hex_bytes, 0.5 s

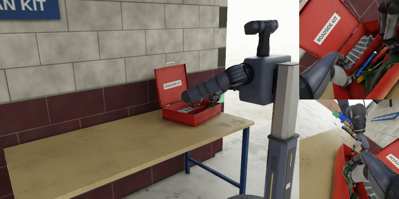R 508 571 1927, -34 92 -20, -79 -39 -47, 1, tips 15 42 122, 20 58 125, 4 57 125, -12 53 122, -28 55 109. L 349 567 1888, -19 97 12, 43 20 -88, 28, tips 15 -26 124, 21 -68 125, 4 -68 125, -12 -69 121, -28 -71 109. Base. Camera 697, -1 25 97, 100 4 0

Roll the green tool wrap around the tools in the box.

800800800800800800FFF8008008008008008008008008008008008008008008008757E4A56800800800B5A800800800800800800800800800800800800800800800800800800
